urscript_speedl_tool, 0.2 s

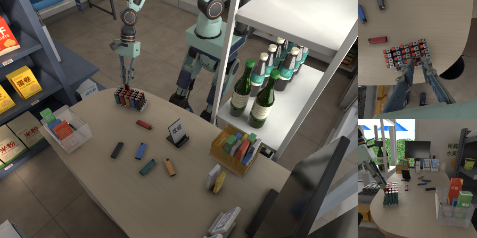R -244 750 849, -13 92 -37, -94 0 35, 21. Base. Camera 866, 0 77 63, 100 0 0

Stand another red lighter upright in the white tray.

speedl(in_tool([-0.016, -0.001, 0.012, 0.03, -0.01, -0.01]), a=5)
rq_move(235)
set_base([0.000, 0.000, 0.00])
